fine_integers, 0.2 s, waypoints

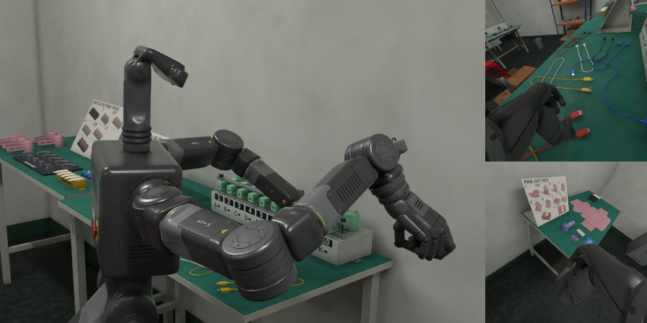R 472 -433 323, 15 26 -96, 65 -76 -10, 14, tips 17 27 106, 17 67 108, 6 44 75, -10 40 66, -22 39 60. L 435 294 42, 17 37 -91, 91 -42 0, 13, tips 17 -27 107, 17 -67 108, 6 -43 74, -10 -40 66, -21 -39 59. Base. Camera -175 -1370 776, 29 92 -25, 95 -30 1
47170,-43251,32311,-27548,-9966,-3345,1391,1736,2670,10623,1738,6739,10785,632,4383,7453,-1023,4017,6567,-2163,3891,5968,43454,29429,4198,-24167,-15454,-5099,1336,1694,-2655,10661,1743,-6663,10758,620,-4319,7410,-1031,-4010,6573,-2123,-3925,5938,0,0,0

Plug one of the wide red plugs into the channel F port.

47116,-43274,32313,-27547,-9961,-3350,1393,1734,2589,10685,1709,6791,10822,629,4312,7449,-1035,4073,6552,-2121,3909,5981,43451,29459,3675,-24185,-15482,-5091,1312,1702,-2649,10657,1741,-6665,10752,621,-4310,7358,-1043,-4013,6592,-2114,-3937,5867,-8,-4,-2
